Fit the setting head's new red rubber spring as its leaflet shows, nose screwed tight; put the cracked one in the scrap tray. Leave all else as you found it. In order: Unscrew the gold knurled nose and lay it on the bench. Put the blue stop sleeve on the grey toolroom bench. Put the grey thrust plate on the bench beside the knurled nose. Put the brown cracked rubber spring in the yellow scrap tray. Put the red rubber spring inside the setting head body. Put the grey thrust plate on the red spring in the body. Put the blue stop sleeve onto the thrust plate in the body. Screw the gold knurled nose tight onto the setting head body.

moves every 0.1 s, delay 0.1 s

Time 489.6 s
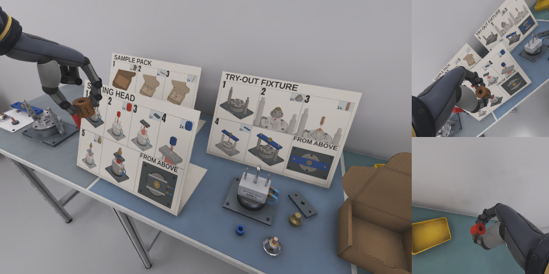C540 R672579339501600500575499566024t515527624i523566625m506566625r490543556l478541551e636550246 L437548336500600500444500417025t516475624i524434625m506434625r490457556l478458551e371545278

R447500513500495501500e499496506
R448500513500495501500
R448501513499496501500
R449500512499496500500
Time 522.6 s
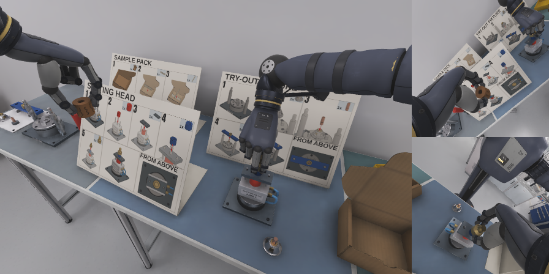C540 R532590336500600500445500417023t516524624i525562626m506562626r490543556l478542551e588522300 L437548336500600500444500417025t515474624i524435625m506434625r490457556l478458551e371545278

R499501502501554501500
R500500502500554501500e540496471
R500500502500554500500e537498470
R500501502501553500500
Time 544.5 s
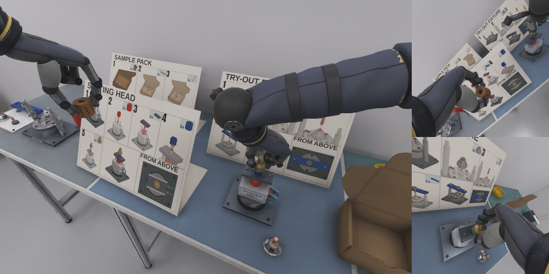C540 R532591336499600500595500530023t514528624i524565625m506565626r490541558l479540552e580516300 L437548336500600500444500417025t516474624i524434625m507434625r490457556l478458551e371545278

R500500500500554500500r500501499l500501499 Lt500488497
R500500500500553500500
R501500500500552500500r499502499e493511507
R501500500500553500500
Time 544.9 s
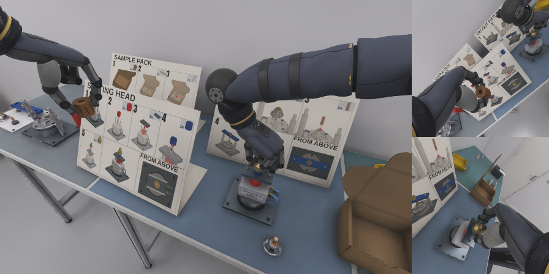C540 R532591336500600500587500451022t515528624i524565625m507565626r490542556l478541551e570518304 L437548336500600500444500417025t515474624i524434625m507434625r490457556l478458551e371545278

R500500500500553500500
R500500500500553501500
R501500500500553501500
R501500500500553500500t501509498i499496499m499494498
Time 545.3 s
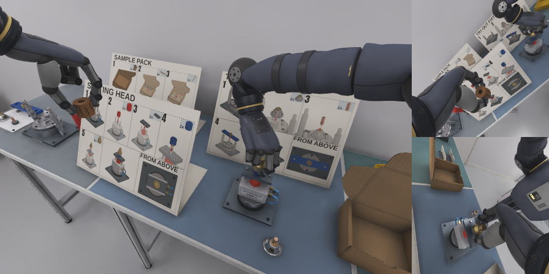C540 R532591336500600500515500401022t515528624i524565625m507565626r490543556l478542551e575523305 L437548336500600500444500417025t515474624i524434625m507434625r490457556l478458551e371545277

R500500500500553500500t501510498
R500500499501553500500t502512497i499495499
R501500499501553501500t501510498i499495499m500494498
R500500500500553501500i499496499m500495498
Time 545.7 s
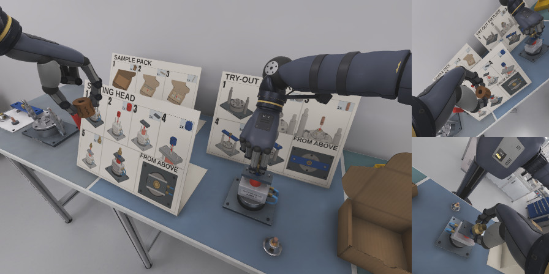C540 R532591336501600501448501415023t515527624i524565625m506565625r490543556l478542551e586523301 L437548336500600500444500417025t515474624i524434625m507434625r490457556l478458551e371545277

R500500500500553500500t501511497i499495499m500494498e541498473
R500500500500553500500t502513497
R501500500500552501500t502510497i499496499m500495498e535496469
R500500500501549501500t503510498e528494471
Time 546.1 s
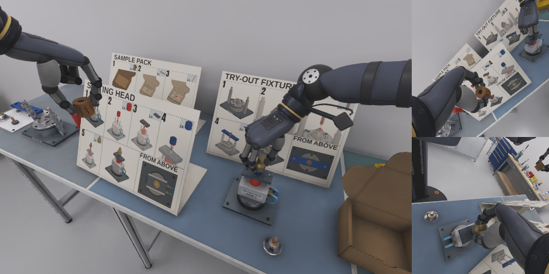C540 R532591336501600500401500488023t513528624i524565625m506565626r490543556l478542551e606520287 L437547336500600500444500417025t515474624i524434625m507434625r490457556l478458551e371545278

R500500500501541501500t504511498m500493498e518492477
R500500500500530501500t505512497i499495498m500492497
R500500500500516500500t507514496i499494498m499491497 Lt502487497
Rt509514496
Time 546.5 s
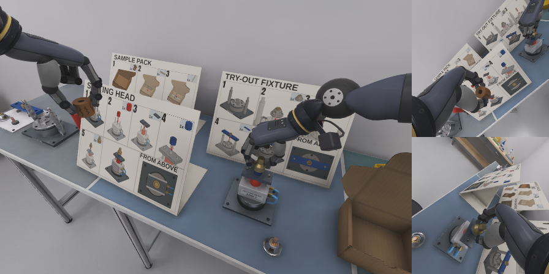C540 R532591336499600500405499531022t510528624i524565625m507565625r490543556l478542551e610516280 L437548336500600500444500417025t515474624i524434625m507434625r490457556l478458551e371545277

R499499499500501500500
Rt510514497m500493498
Rt508510498i499495499m500495498
Rt503503500i500498500m500498500
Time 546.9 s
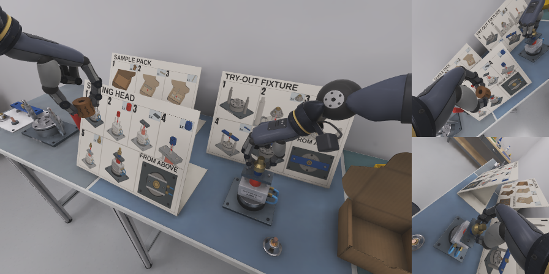C540 R532591336499600500406499533021t511528624i524565625m506564625r490543556l478542551e610515279 L437548336500600500444500417025t516474624i524434625m507434625r490457556l478458551e371545277

R499500499500499499500t499499500i500501500m500501500
Rt500498500i500502500m500502500
R500499499500499500500t500497500i500504500m500504500
R500495499500499500500t501496500i500505500m500505500
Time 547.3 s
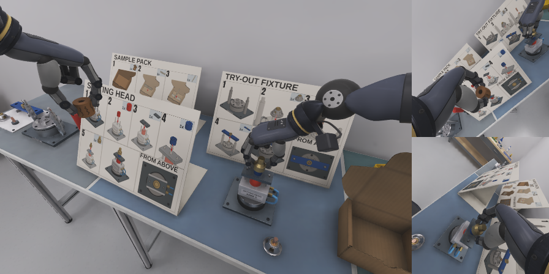C540 R532591336500600500405500532026t509526624i524566625m506566626r490543556l478542551e610515280 L437548336500600500444500417025t516474624i524434625m507434625r490457556l478458551e371545278

R500488499t503494500i500506500m500508500r500498504l500499504
R500479500t504495500r500499503l500499503
R501472500t504497500r500498507l501498506
R506466499500497500500r500500504l500499503
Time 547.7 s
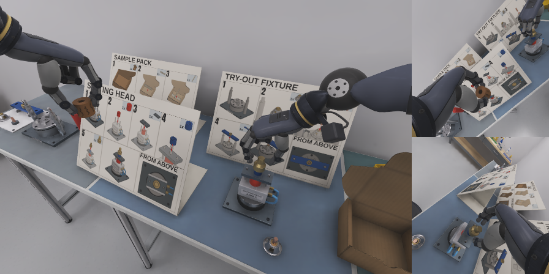C540 R532584336500600501405500532038t513520624i524573625m506573626r490542559l478541554e610513278 L437548336500600500444500417025t516474624i524434625m507434625r490457556l478458551e371545278

R512465497499493500500r500500504l500500503
R519471496499488500500t501500500r500500502l500500502
R525478495500484500500r500500502
R527481494500483500500i499501500r500500502
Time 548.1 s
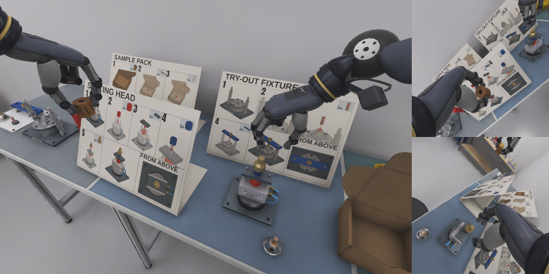C540 R540570334500600501401499515039t515520624i524573625m506574626r490541564l478540558e615514273 L437548336500600500444500417025t516474624i524434625m507434625r490457556l478458551e371545278

R527481494500483500500r500500502l501500501
R527481494499483500500r500499501
R528482494499483499500r500499501
R527482494500483499500
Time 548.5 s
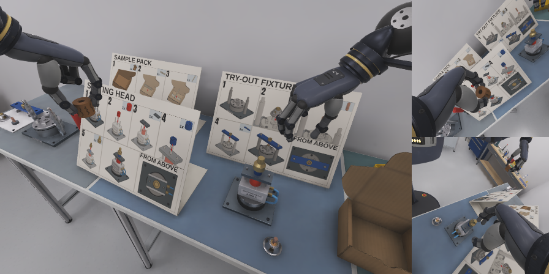C540 R551562332499600500400499493040t515520624i523574625m506574626r490541566l479539559e617517272 L437548336500600500444500417025t516474624i524434625m507434625r490457556l478458551e371545278

R527481494500483500500
R528481494499483500500
R527482494499483499500
R524483495500485499500
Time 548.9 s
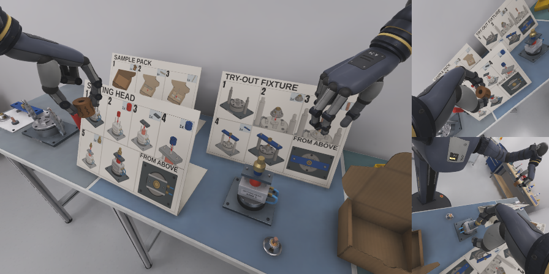C540 R563554329499600500405499468040t515520624i523574625m506574626r490540566l479540559e618518271 L437548336500600500444500417025t516474624i524434625m507434625r490457556l478458551e371545278

R521485495500487499500
R517489496499489499500
R511492498499492499500
R505496499
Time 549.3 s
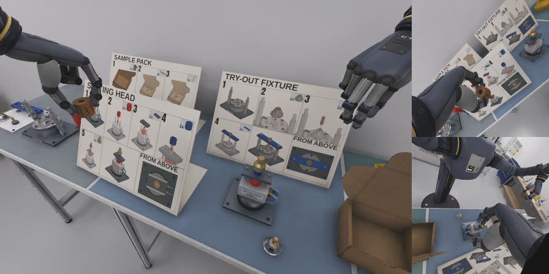C540 R572548327499600500413499450040t515520624i523574625m506574626r490540566l479540559e617517272 L437548336500600500444500417025t516474624i524434625m507434625r490457556l478458551e371545278

hold
hold
R500500500
B500500496
B500500489
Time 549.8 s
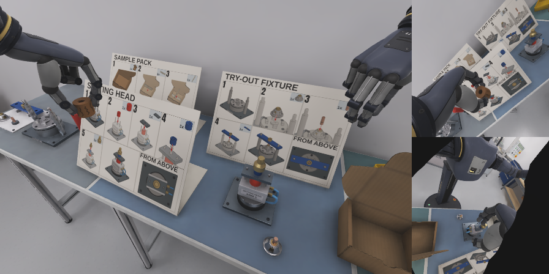C540 R572547327500600500414500449040t515520624i523574625m506574626r490540566l479540559e617517272 L437548336500600500444500417025t516474624i524434625m507434625r490457556l478458551e371545278

B500500481
B500500473
R502500499 B500500465
L502500500 B500500458
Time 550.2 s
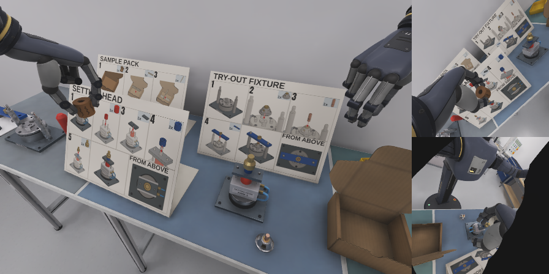C540 R572547327500600500414500449040t515520624i523574625m506574626r490540566l479540559e616517274 L437548336500600500444500417025t516474624i524434625m507434625r490457556l478458551e371545276

B500500451
B500500445
B500500439
R501500499 L501499500 B500500435
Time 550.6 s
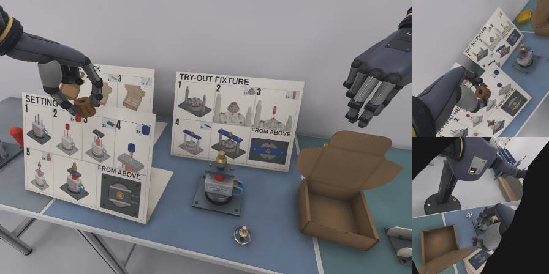C540 R572547327500600500414500449040t515520624i523574625m506574626r490540566l479540559e617517272 L438548336500600500444500417025t516474624i524434625m507434625r490457556l478458551e372545278

B500500430
B500500426
B500500422
B500500420
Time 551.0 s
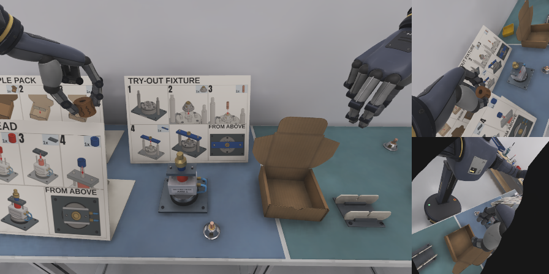C540 R573548327500600500414500449040t515520624i523574625m506574626r490540566l479540559e616517275 L438548337500600500444500417025t516474624i524434625m507434625r490457556l478458551e370545274

B500500419
B500500418
B500500417
B500500417
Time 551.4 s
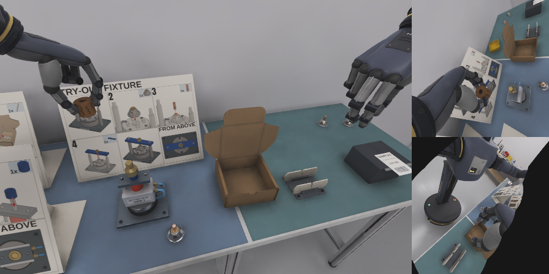C540 R573548327500600500414500449040t515520624i523574625m506574626r490540566l479540559e615517276 L438548337500600500444500417025t516474624i524434625m507434625r490457556l478458551e370545274

B500500419
B500500421
B500500424
B499500428
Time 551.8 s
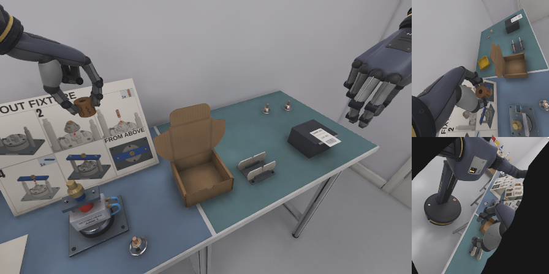C540 R573548327500600500414500449040t515520624i523574625m506574626r490540566l479540559e617517272 L438548337500600500444500417025t516474624i524434625m507434625r490457556l478458551e371545278

B499500432
B500500437
B501500442
B500500449
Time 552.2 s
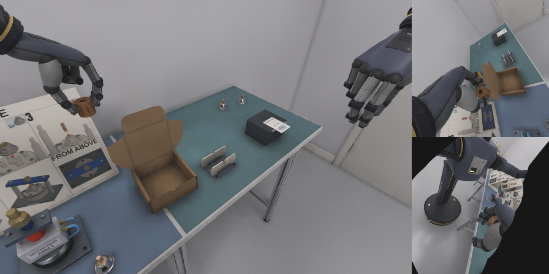C540 R572548327500600500414500449040t515520624i523574625m506574626r490540566l479540559e616517275 L438548337500600500444500417025t516474624i524434625m507434625r490457556l478458551e370545275

B500500455
L499500499 B500500462
R499499500 B500500470
L499500499 B500500478
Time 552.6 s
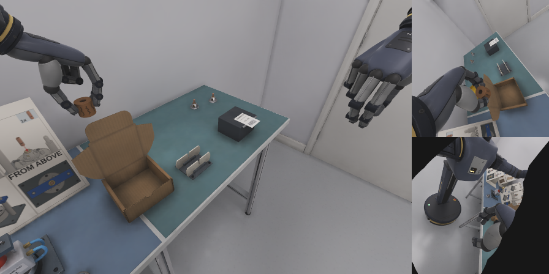C540 R572547327500600500414500450040t515520624i523574625m506574626r490540566l479540559e617517272 L438548337500600500444500417025t516474624i524434625m507434625r490457556l478458551e371545278

L498500500 B500500485
R498500500 L498500500 B500500492
hold
hold
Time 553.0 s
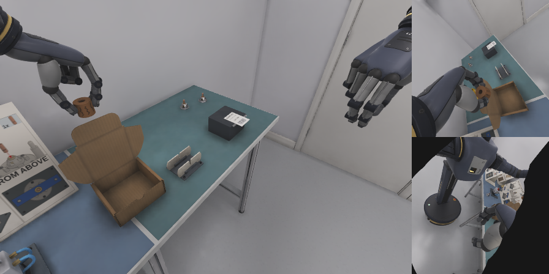C540 R572547327500600500414500449040t515520624i523574625m506574626r490540566l479540559e617517272 L437548336500600500444500417025t516474624i524434625m507434625r490457556l478458551e371545278

hold
hold
L496500509
L491501519
L486505530500499500500
